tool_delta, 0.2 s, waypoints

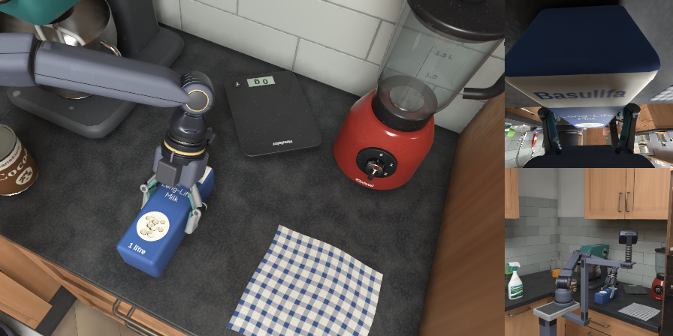R -101 612 292, -21 88 -43, 91 0 -42, 73. Camera 1595, 6 84 54, 100 -7 0

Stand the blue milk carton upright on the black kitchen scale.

R500500500500500500490
